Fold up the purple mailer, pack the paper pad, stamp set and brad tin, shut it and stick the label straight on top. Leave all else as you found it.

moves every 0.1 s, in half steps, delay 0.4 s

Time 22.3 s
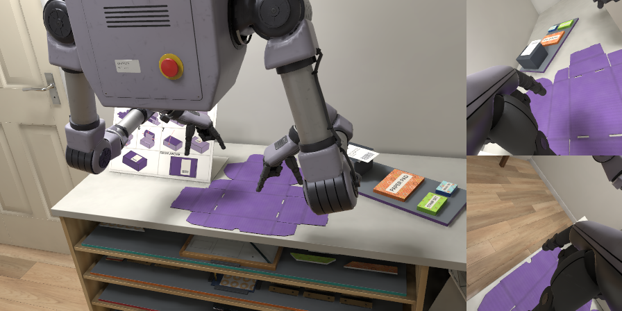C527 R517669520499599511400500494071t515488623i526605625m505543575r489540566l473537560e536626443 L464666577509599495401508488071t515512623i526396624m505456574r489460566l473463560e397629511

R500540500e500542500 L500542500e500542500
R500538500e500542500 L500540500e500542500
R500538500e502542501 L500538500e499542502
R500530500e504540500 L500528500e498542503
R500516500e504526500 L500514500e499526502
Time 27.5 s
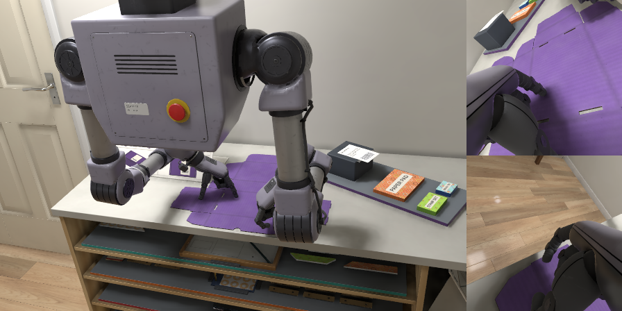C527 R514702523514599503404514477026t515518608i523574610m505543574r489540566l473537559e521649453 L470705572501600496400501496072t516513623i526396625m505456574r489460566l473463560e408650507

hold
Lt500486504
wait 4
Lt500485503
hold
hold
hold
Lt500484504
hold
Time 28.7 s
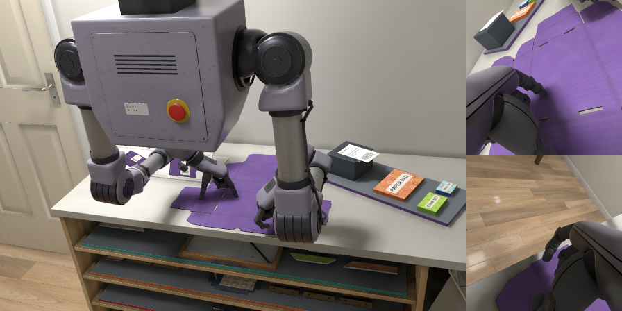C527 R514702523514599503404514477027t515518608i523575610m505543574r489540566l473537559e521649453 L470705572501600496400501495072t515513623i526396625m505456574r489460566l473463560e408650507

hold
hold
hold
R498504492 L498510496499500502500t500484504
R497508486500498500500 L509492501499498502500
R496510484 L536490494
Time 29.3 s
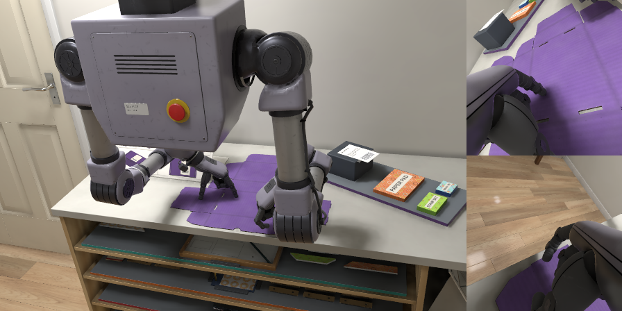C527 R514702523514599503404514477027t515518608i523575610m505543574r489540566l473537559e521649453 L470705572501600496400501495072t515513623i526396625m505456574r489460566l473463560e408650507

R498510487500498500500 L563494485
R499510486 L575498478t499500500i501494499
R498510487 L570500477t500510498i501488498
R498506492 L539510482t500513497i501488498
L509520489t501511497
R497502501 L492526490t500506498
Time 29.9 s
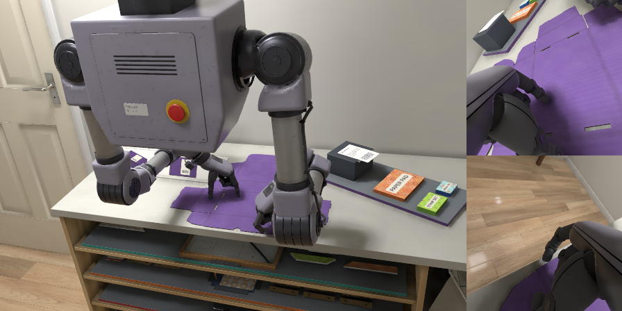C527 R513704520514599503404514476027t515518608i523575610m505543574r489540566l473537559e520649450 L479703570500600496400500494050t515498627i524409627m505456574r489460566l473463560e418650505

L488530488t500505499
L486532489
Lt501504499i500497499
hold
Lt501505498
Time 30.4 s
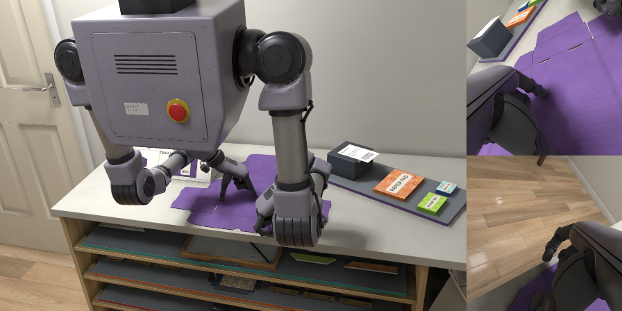C527 R513705519514599503404514476027t515518608i523575610m505543574r489540566l473537559e520648449 L487704567501600496400500494068t515510624i526397625m505456574r489460566l473463560e422649502

Lt501506498
Lt501507498
R496500495
Lt501508497i500498499
R493502496
R495502497
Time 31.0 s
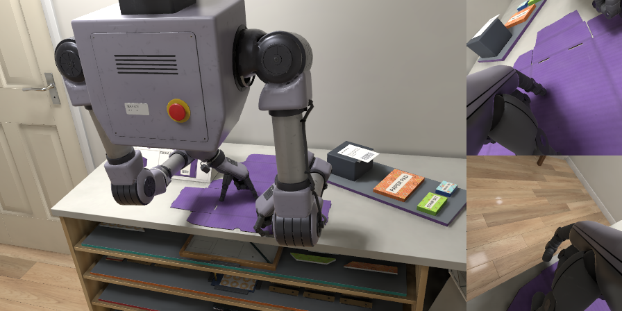C527 R513705519514599503404514476027t515518608i523575610m505543574r489540566l473537559e520648449 L487705567500600497400500494069t515509624i526395625m505456574r489460566l473463560e422649502

Lt502507498
hold
hold
Lt502507497i500496498
hold
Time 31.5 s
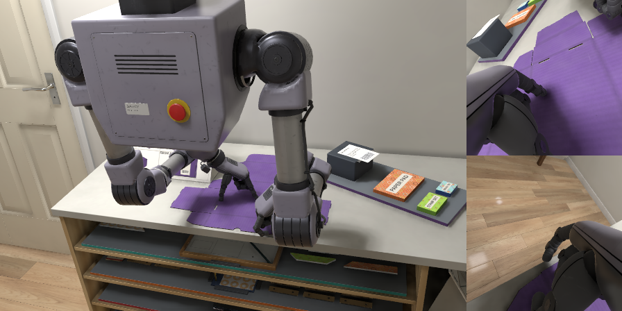C527 R512705519514599504404514476027t515518608i523575610m505543574r489540566l473537559e519648449 L487705567500600496400500494070t515512623i526396625m505456574r489460566l473463560e422649502

hold
R497506498 Li501495498
R495512497
R495516497
R497514498 Lt502508497
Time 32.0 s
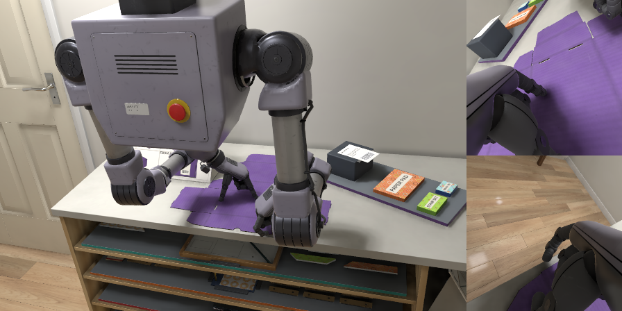C527 R512705519514599503404514476027t515518608i523575610m505543574r489540566l473537559e519648449 L487705567501600496400501494070t515512623i526396625m505456574r489460566l473463560e422649502

R499508502
R500504507
R503504511
R502502513
R502502508
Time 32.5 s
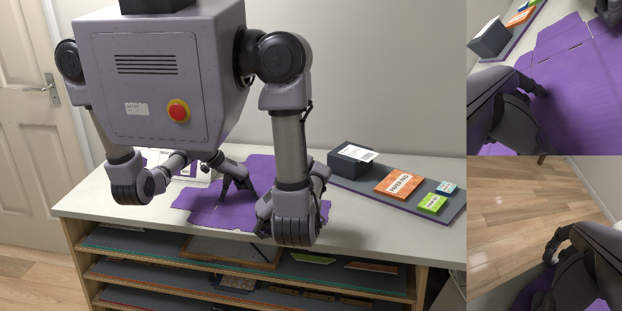C527 R512707519514599503404514476026t515518608i523575609m505543574r489540566l473537559e519648450 L487705567501600496400501494070t515511623i526396625m505456574r489460566l473463560e422649503

R501502510 L486530489
R501500510
R498498511 Lt502510496i500495497
R498494511
R497488510i500497500
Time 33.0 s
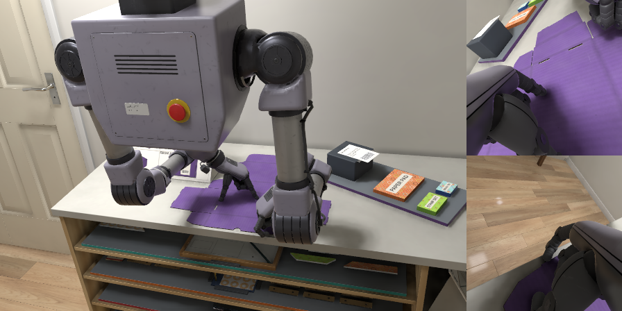C527 R513707521513599503404513475027t515518608i524577609m505543574r489540566l473537559e520649453 L487705567501600497400501494071t515512623i526396625m505456574r489460566l473463560e422649503

R498478511i500496499 Li501494497
R499470513i499494499
R499476513 Lt503509497
Ri499493498 Li501493497
Ri500497499 Li501492496
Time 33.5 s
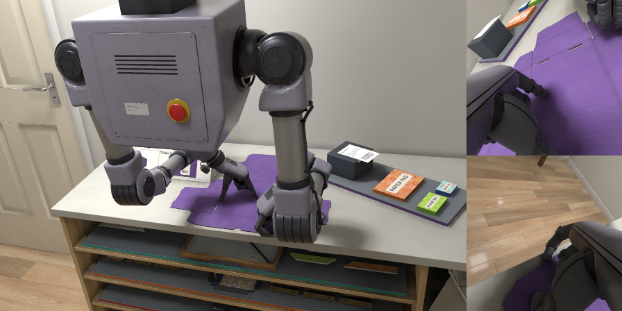C527 R514706522513599503404514475029t515518608i524579611m505543574r489540566l473537559e520649453 L487705567501600497400501494071t515512623i526396625m505456574r489460566l473463560e422649503

Ri500501500
Ri500502500 Li501492496
Ri500502500 Li501492496
Lt501508497i501491496
R497500493
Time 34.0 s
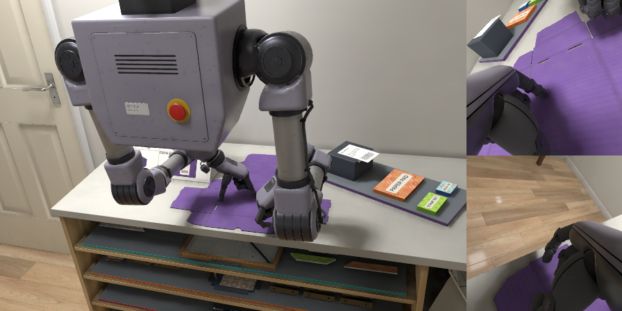C527 R514702524514599504404514476026t515518608i523573609m505543574r489540566l473537559e521649454 L487705568501600497400501494072t516513623i526396625m505456574r489460566l473463560e422649503

hold
R499502495 Li501491496
Li501490495
hold
R495502492501500498500 L487528487t501508497i501490495
R494502482507504497500 L491522492
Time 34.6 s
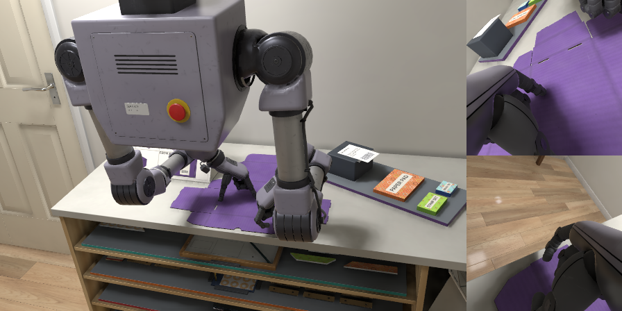C527 R514702524514599504404514476027t515518608i524575609m505543574r489540566l473537559e521649454 L487705568500600497400500494072t516512623i526395625m505456574r489460566l473463560e422649503

R490502470513510494500 L492516493498498499500t500508497
R491502464517512492500 L490514485
R489504468517512492500 L485514475500500500500
R490504470517510492500 L483512471i500497498
R493506473517510492500 L485512470t502502499
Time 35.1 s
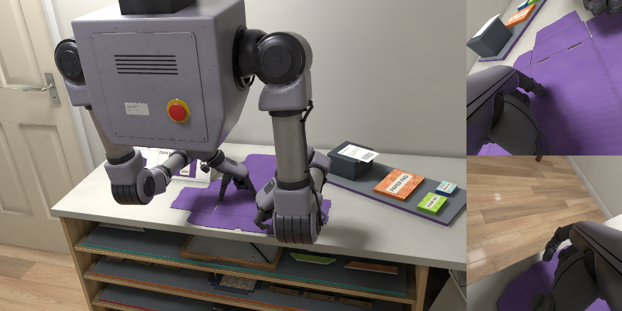C527 R513702521516598508404518480027t515518608i524575609m505543574r489540566l473537559e520648448 L487705568500600496400500494074t516513623i526391623m505456574r489460566l473463560e422649503

R495510474517508492500 L486512468t502501500i500499499
R495516478518508490500 L488510469t502497501i500501500
R494520482517506487500 L489512479t502494502i500502500
R494522487517506487500 L492516490t502493503i500503501
R495526492517504487500 L491520495t502492503i500504501
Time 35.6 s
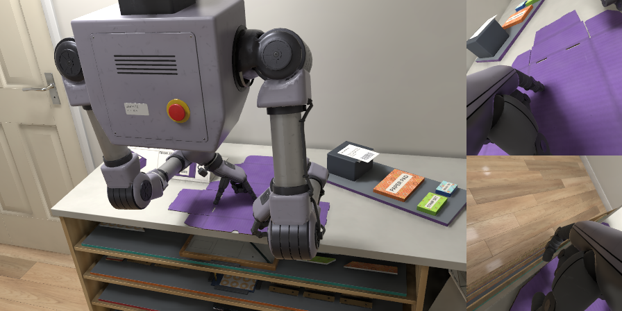C527 R512703515525595521404527492027t515518608i524575609m505543574r489540566l473537559e516643432 L484705562500600497400500493084t515521619i527387621m505456574r489460566l473463560e421649497

R498526492514504488500 L491522495t501492503i499505501
R497516493510502492500 Li500505502
Li499506502
Lt500493503i499507502
Lt499494503i499508503
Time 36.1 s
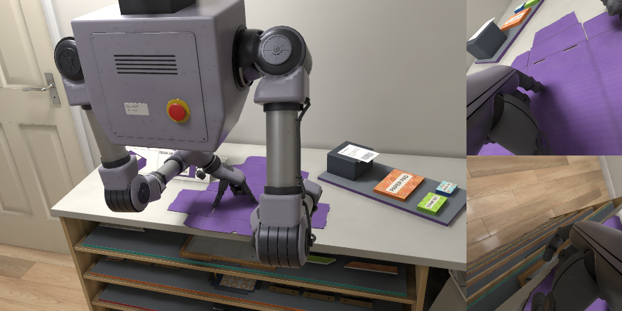C527 R512709512537587533408538502027t515518608i524575609m505543574r489540566l473537559e509638423 L484705560501600496400501493083t516520619i527388622m505456574r489460566l473463560e420649495

Lt499495503i499509503
Lt499495502i499509503
R499500502 Lt499494502i499510503
R498500503 Lt499493502i499510503
Lt499495502i499510503
Lt499496502i499510503
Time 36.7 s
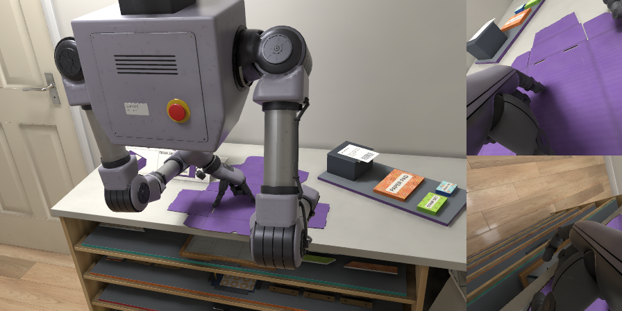C527 R512709512538586535408540503027t515518608i524575609m505543574r489540566l473537559e508637422 L484705560501600496400501493083t515521619i526389622m505456574r489460566l473463560e420649495

Li499511503
Lt499495502i499511503
R497502505 L487522494497500505500i499511503
R495502516499504502500 L487522494490502505500t498495502i499511503
R495498520 L489522495484502507500i499512503
R497492517 L489522495482502506500
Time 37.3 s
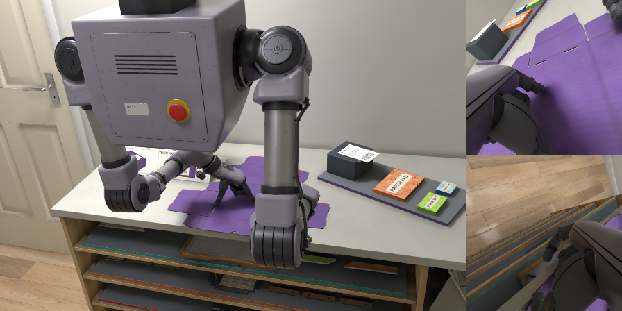C527 R512709513538586535408540503027t515518608i524575609m505543574r489540566l473537559e508638423 L484705560502600496400502493083t515521618i526391623m505456574r489460566l473463560e420649495

R500490512 L487522494482502506500
R500488500496500502500 L487522494481502507500i499512503
R499482502495498504500 L487522494481502507500t499495503
R500474507494498506500 L488522493482502506500t499495503
R503466511491500506500 L486524492482502506500
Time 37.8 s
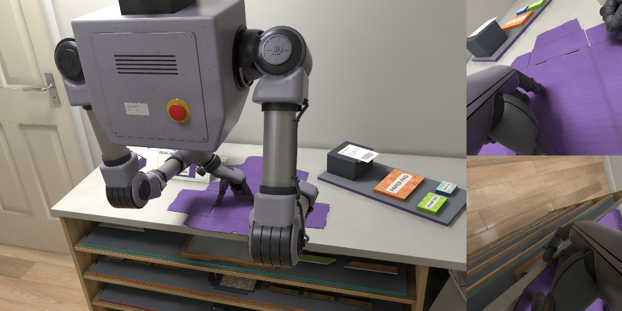C527 R511708516538586534408539504027t515518608i524575609m505543574r489540566l473537559e507639425 L484706560503599484400502493082t514521617i526392623m505456574r489460566l473463560e419650501

R506458520488500509500 L486522492482502506500t499494503
R508458529487498511500 L486522492482502506500
R510460537487498513500i500497499 L487524490482504506500
R512468545488498516500 L486524489481504505500i499512503
R515474549489498519500i500496500 L486522489481502505500
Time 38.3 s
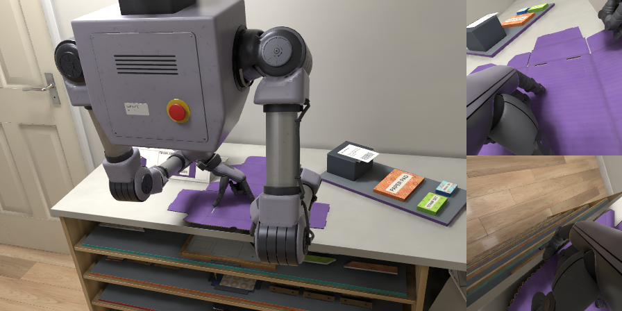C527 R512701518533590528406534501028t515518608i524578610m505543574r489540566l473537559e511642430 L485706560503595469400500492082t514522618i526392623m505456574r489460566l473463560e420649509

R516484547490498517500 L487522487485502505500t499494503
R518492548489498514500 Li499511503
R516502550491500515500 Li499511503
R515510544495504516500
R513518536498508511500
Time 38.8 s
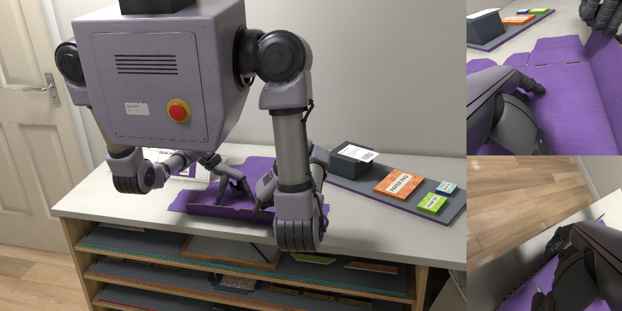C527 R515693529520596519402521495027t515518608i524576610m505543574r489540566l473537559e522648447 L485706560502589455400499493082t514522618i526393624m505456574r489460566l473463560e421648516

R512526533501510505500i500498499
R509524524502510501500 Li499510503
R504514509
R497498486500510500500i500499500
R488486462500522500500
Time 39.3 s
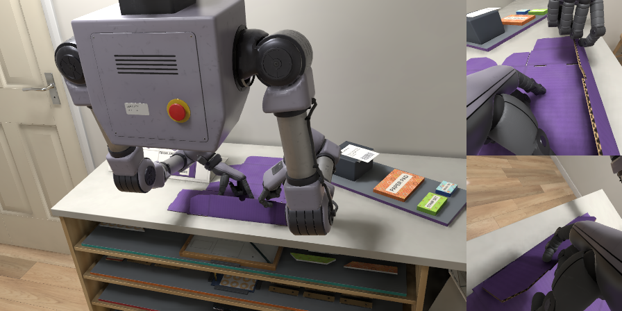C527 R519696540510599514401510497027t515518608i523575610m505543574r489540566l473537559e528649460 L485706560502589455400499493082t514522618i526393624m505456574r489460566l473463560e421648516

R482484442500530500500
R478492435500532500500i500500501
R483502440500532500500 Li499509503
R485508448500532500500i500501501
R491492462496532502500t500499500 L488510486506502506500
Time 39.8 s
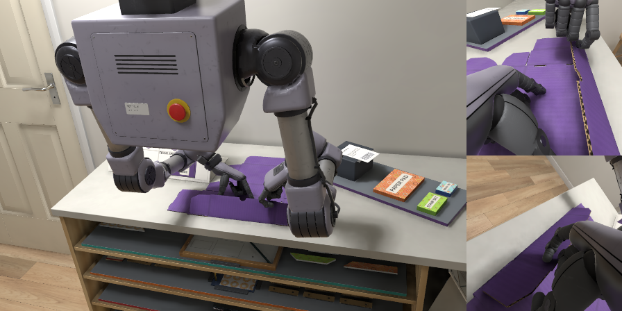C527 R518695535512598513401510512026t515518608i523574609m505543574r489540566l473537559e528648452 L484706560502589455400499493082t514522618i526393624m505456574r489460566l473463560e421648516

R499460478493532508500 L488490486518502504500i499510503
R510440503491532511500 L491480488529506502500
R518448528492532509500i500501500 L496486491532512498500t500497502
R527462552493534508500 L500492496532518498500t501497502i500496498
R529478564494536506500 L500498493532518498500t502497502i501490497
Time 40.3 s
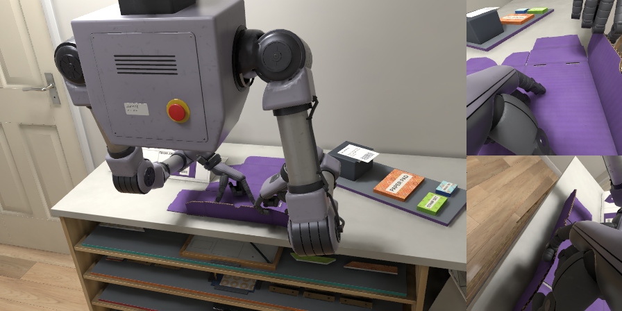C527 R515691524513599506409509540027t515517608i523575610m505543574r489540566l473537559e529644436 L483705559501592460400498494076t513518620i526398625m505456574r489460566l473463560e420649512

R533488576495536504500 L500498493531518495500i501489497
R533494584496536502500 L500500493531520495500
R537500593496534502500 L500506496524516498500
R537506593497530501500 L499514497
R535514596498528499500 L498522499503502499500
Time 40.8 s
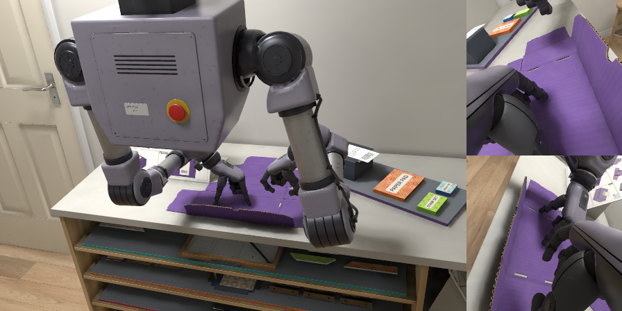C527 R522682537507600497425507566028t515517608i524576610m505543574r489540566l473537559e536646447 L483703558499599488400500507069t515512623i525400626m505456574r489460566l473463560e420650501

R533520595497526498500 L499526502
R534524594497524498500 L498528499
R534524594498522496500 Lt499497501
R534524594498522496500 Lt498496501
R535524596499522497500
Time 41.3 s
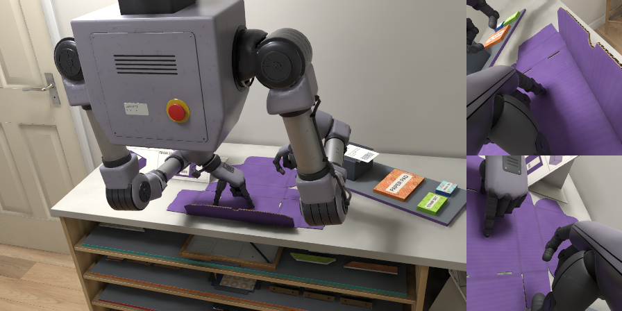C527 R530684559504600492445509583028t515517608i524576610m505543574r489540566l473537559e537648465 L483705558501600499401501515073t516514622i526395625m505456574r489460566l473463560e420649497

R535526592499522497500
R536530590498524496500 Lt497495501
R539540582500522496500 Lt497494502
R541558567500518496500
R536556545501514498500 Lt497493502
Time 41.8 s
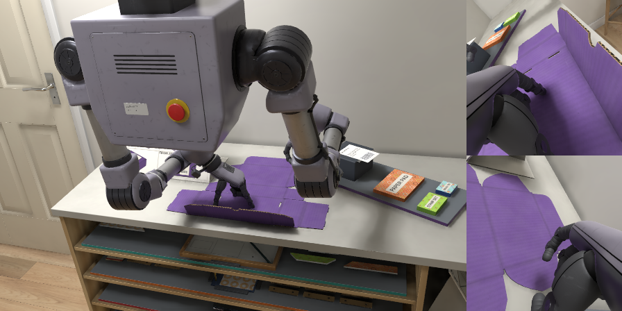C527 R540691587503599487466513593028t515517608i524576610m505543574r489540566l473537559e538643493 L483705558501600499401501515074t516515622i526395625m505456574r489460566l473463560e421649498

R517526518 Li500501500
Lt497493502
Lt497492502
R501502498
R501502498 Lt497491502
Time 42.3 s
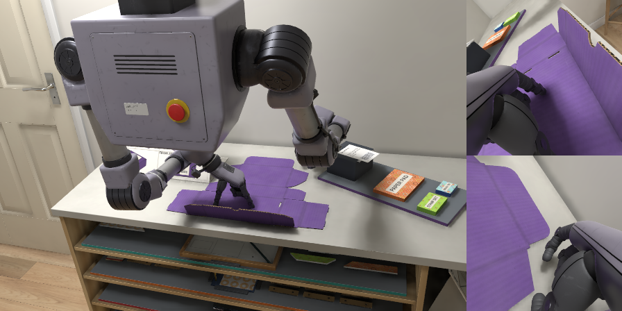C527 R548702603502599486480514597028t515517608i524576610m505543574r489540566l473537559e541635509 L483705558501600499401501515074t516514622i526395625m505456574r489460566l473463560e421649497

R499508497499500497500
R500522496 Lt497490502
R500530493 Li500499500
R499526495 Lt496489503
R497518493 Lt496491502
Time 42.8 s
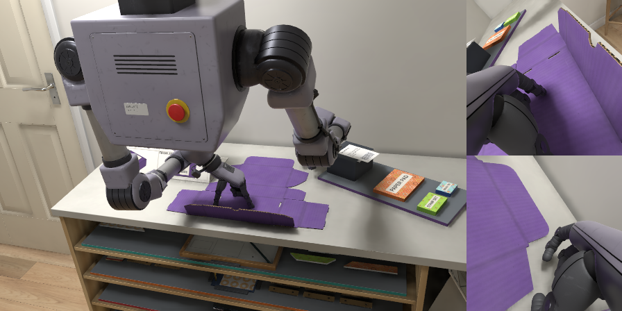C527 R548703602503599486480514597028t515517608i524576610m505543574r489540566l473537559e540635509 L483705558501600499401501515074t515515622i526396625m505456574r489460566l473463560e421649497

R495508492 Lt496493501
R494506487
R492504483 Lt496493501i500501500
R493504484
R492504486 Li500502501
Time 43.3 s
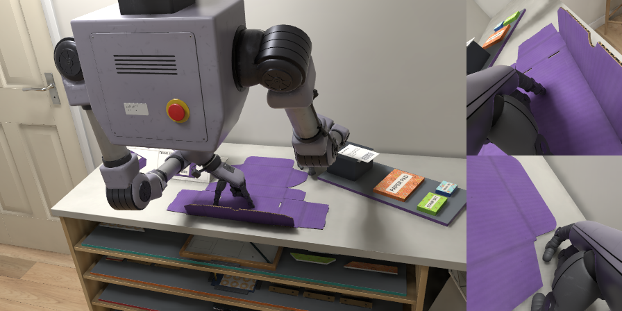C527 R548707601503599487480514597028t515517608i524575609m505543574r489540566l473537559e540635509 L483705558500600499401500515074t515514622i526394624m505456574r489460566l473463560e421649497

R494498487
R491492488i500499500 Lt495493501i500502501
R490482489i500497499
R488474488i499495499
R487462483500498507500t500501500 Li500503501
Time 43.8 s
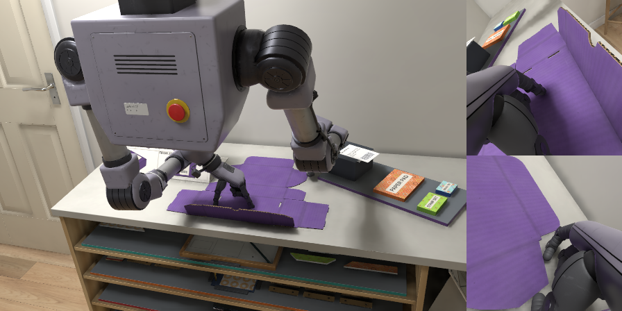C527 R547707599504599487480513597029t515517608i524577610m505543574r489540566l473537559e539637506 L483705558500600499401500515074t516514622i526394624m505456574r489460566l473463560e421649497

R487450476504496521500i499493498
R485440463507492530500
R482432449509488531500i499492498
R477432437508486529500i499492498 L497528498t494492501
R475436429508484526500i499492499
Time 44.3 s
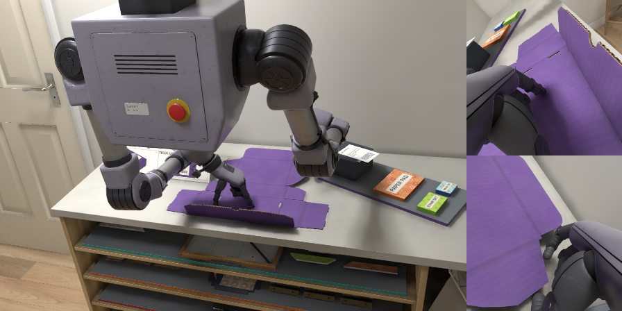C527 R546697597498599489480510598029t515517608i524579611m505543574r489540566l473537559e540639501 L483705558500600498401501515074t516514622i526395625m505456574r489460566l473463560e420649497

R476438424508484521500
R479440426507488516500i500502501
R478448421507486511500i500504501
R477456415506484509500i500504501
R474468412504484505500 Lt495493501i500503501
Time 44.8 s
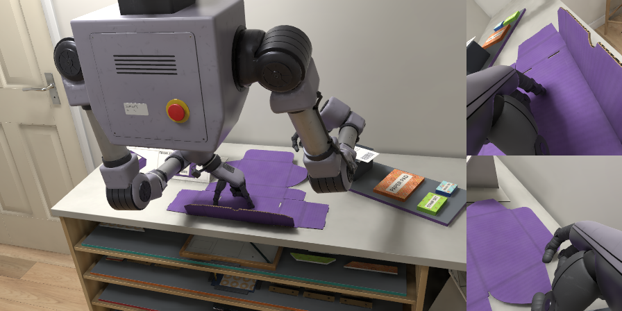C527 R540679583476597497469495595024t515517608i523571608m505543574r489540566l473537559e547643485 L483705558500600499401500514073t515514622i526395624m505456574r489460566l473463560e421649497

R472484411503486502500
R482498445502490501500 Li500504501
R505508510
R520516559
R526522572
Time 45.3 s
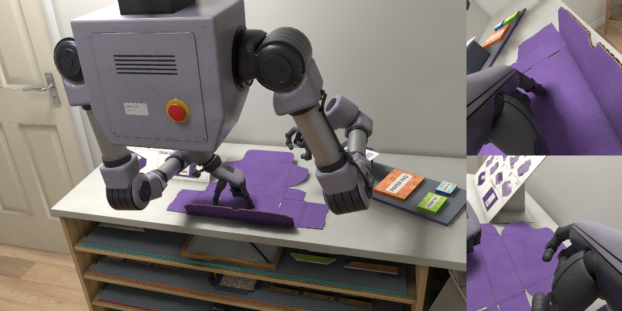C527 R534669561471596499459488590026t515518608i523575610m505543574r489540566l473537559e552643464 L483705558500600498401500514074t515514622i526395624m505456574r489460566l473463560e421649497

R526528569 Lt496493501
R526534569 Li500502500
R519530554501500498500 Li500501500
R509516524 Li500501500
R502504504 Li500500499
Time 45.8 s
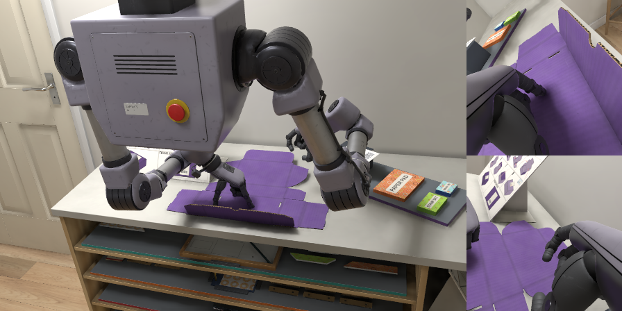C527 R538674572470595499457488589026t515518608i523575610m505543574r489540566l473537559e550643476 L483705558500600499401501514073t514514622i526396625m505456574r489460566l473463560e421649497

R501500498
hold
Li500499499
Li500499499
R505500499 Li500498499
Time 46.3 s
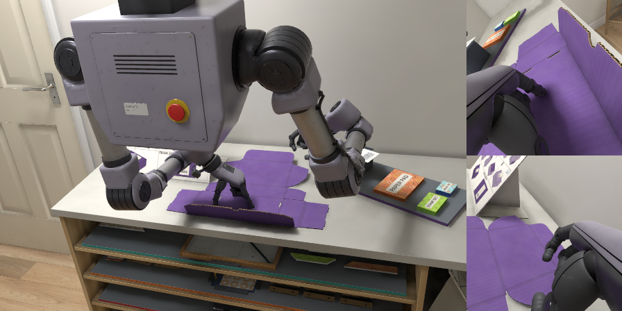C527 R540678579471596499457488589026t515518608i523575610m505543574r489540566l473537559e549642483 L483705558500600499401500514073t515514622i526395624m505456574r489460566l473463560e421649497

hold
R504500500 Li500498499
hold
Li500498498
hold
Li500497498
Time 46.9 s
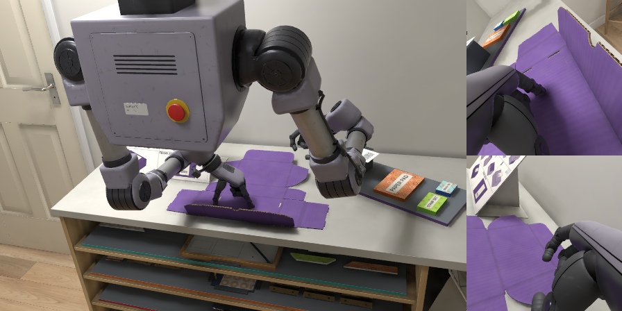C527 R540678579471596499457488589026t515518608i523575610m505543574r489540566l473537559e549642483 L483705558500600499401500514074t515514622i526394624m505456574r489460566l473463560e421649497

hold
hold
Li500497498
Li500496498
Lt496494501
hold
hold
hold
hold
hold
hold
hold
Li500495497
hold
hold
hold
hold
hold
Lt497494501
hold
hold
hold
hold
hold
hold
Lt496494501
hold
hold
hold
hold
hold
Li500496498
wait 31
R514522532493508489500
R523544566487514476500
R524554583483518471500
R526558577482518468500
R524568568480516467500
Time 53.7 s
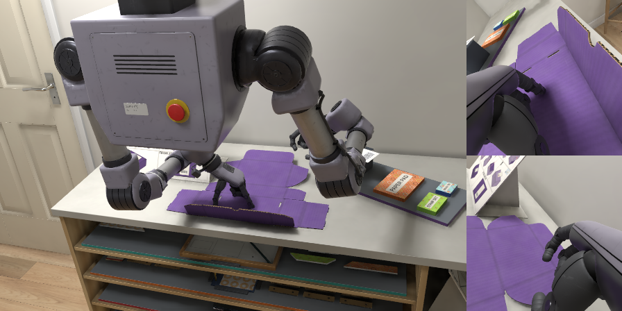C527 R541679581474596498458491590026t515518608i523575610m505543574r489540566l473537559e549642485 L483705558499600499401500514074t515513622i526393624m505456574r489460566l473463560e421649498

R520574556482512468500
R510574534488508477500
R503566514493506484500
R498546496
R496522488
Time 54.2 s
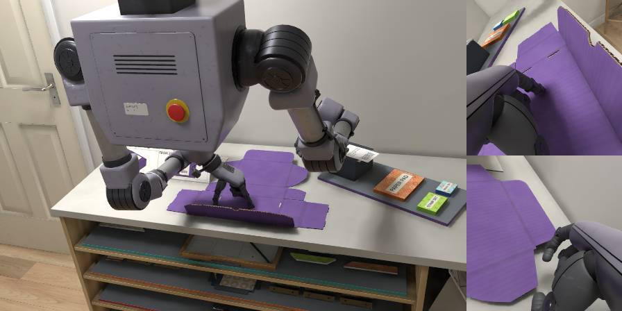C527 R548696600499599483472516595026t515518608i523575610m505543574r489540566l473537559e543635508 L483705558499600499401500514074t515513622i526393624m505456574r489460566l473463560e421649497

R495508481
R495502481
R496500484
R497498486
R498484487501500503500
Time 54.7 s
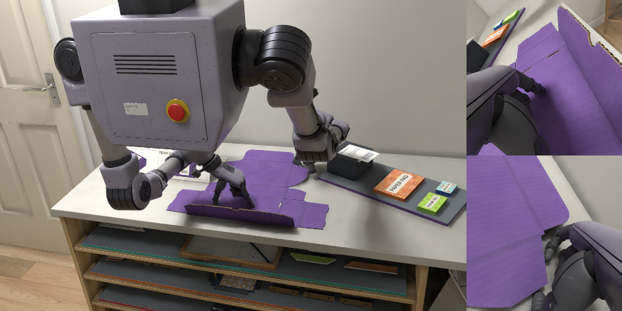C527 R547706599505598480476520595026t515518608i523575610m505543574r489540566l473537559e540634510 L483705558499600499401500514074t515513622i526393624m505456574r489460566l473463560e421649497

R498468487502498508500
R496456484506498513500
R496448479508496517500
R495442469509496520500
R494444468510496518500
